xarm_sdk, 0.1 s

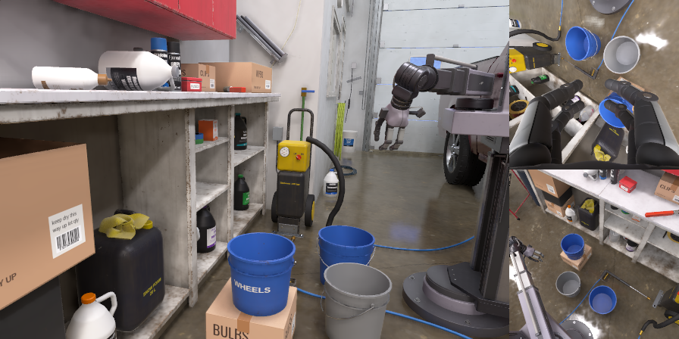R 383 537 847, 23 -46 -86, -39 76 -51, 31, tips 18 -23 146, 18 24 147, -18 24 147, -18 -24 146. Camera 344 1792 1004, 37 -90 -22, -92 -39 2
arm.set_servo_cartesian([383.2, 536.7, 846.8, -149.1, 0.0, -152.7])
arm.set_gripper_position(210)
arm.move_thumb(18.4, -23.5, 146.4)
arm.move_index(18.4, 23.7, 146.8)
arm.move_middle(-18.4, 23.7, 146.8)
arm.move_ring(-18.4, -23.9, 146.4)

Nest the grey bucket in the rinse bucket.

arm.set_servo_cartesian([383.3, 536.6, 820.8, -148.0, 0.0, -152.7])
arm.set_gripper_position(211)
arm.move_thumb(18.4, -23.7, 146.4)
arm.move_index(18.4, 24.2, 146.0)
arm.move_middle(-18.4, 24.2, 146.0)
arm.move_ring(-18.4, -24.1, 146.0)
